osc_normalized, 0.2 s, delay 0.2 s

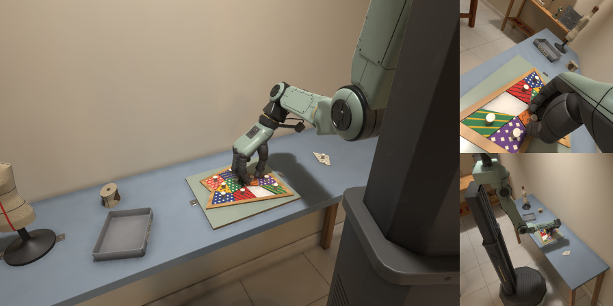R 399 214 34, 0 0 -100, -42 91 0, 19, tips 20 37 149, 30 75 150, 8 75 150, -13 48 79. Base. Camera -335 251 552, 86 3 -51, 1 -100 -5

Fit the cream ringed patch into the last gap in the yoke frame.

[0.025, -0.054, 0.105, 0.000, 0.000, -0.013, 0.62, 0.000, 0.000, 0.000, 0.000, 0.000, 0.000, 0.000, 0.000, 0.000, 0.000, 0.000, 0.000, 0.000, 0.000, 0.000]
